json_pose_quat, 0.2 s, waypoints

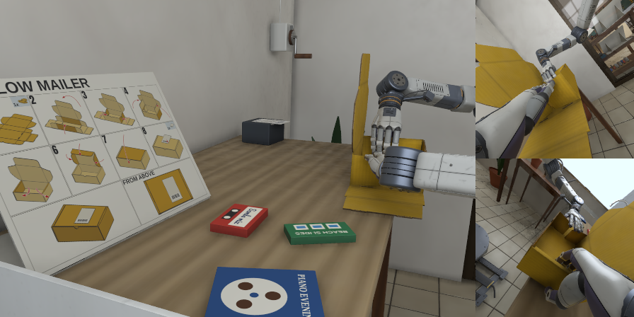R 560 -122 809, -1 9 -100, -5 99 9, 41, tips 16 27 123, 22 83 126, 4 84 125, -12 82 121, -27 84 110. L 535 148 784, 13 -53 -84, -16 82 -55, 29, tips 55 -104 74, 26 -143 98, 4 -153 102, -17 -145 98, -39 -122 87. Base. Camera 483 1091 1079, 40 -89 -24, -91 -41 0
{"right": {"position": [0.560, -0.122, 0.809], "rotation": [0.001, 0.026, -0.999, -0.047], "gripper": 0.041, "thumb": [0.016, 0.027, 0.123], "index": [0.022, 0.083, 0.126], "middle": [0.004, 0.084, 0.125], "ring": [-0.012, 0.082, 0.121], "little": [-0.027, 0.084, 0.110]}, "left": {"position": [0.535, 0.148, 0.784], "rotation": [0.039, -0.094, 0.954, -0.283], "gripper": 0.029, "thumb": [0.055, -0.104, 0.074], "index": [0.026, -0.143, 0.098], "middle": [0.004, -0.153, 0.102], "ring": [-0.017, -0.145, 0.098], "little": [-0.039, -0.122, 0.087]}, "base": [0.000, 0.000, 0.000]}

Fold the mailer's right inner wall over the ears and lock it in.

{"right": {"position": [0.564, -0.123, 0.808], "rotation": [0.000, 0.026, -0.998, -0.053], "gripper": 0.036, "thumb": [0.016, 0.030, 0.123], "index": [0.021, 0.079, 0.126], "middle": [0.004, 0.083, 0.125], "ring": [-0.012, 0.081, 0.121], "little": [-0.027, 0.084, 0.109]}, "left": {"position": [0.534, 0.148, 0.772], "rotation": [0.029, -0.098, 0.958, -0.267], "gripper": 0.027, "thumb": [0.055, -0.105, 0.074], "index": [0.030, -0.139, 0.100], "ring": [-0.021, -0.141, 0.101], "little": [-0.040, -0.119, 0.090]}}
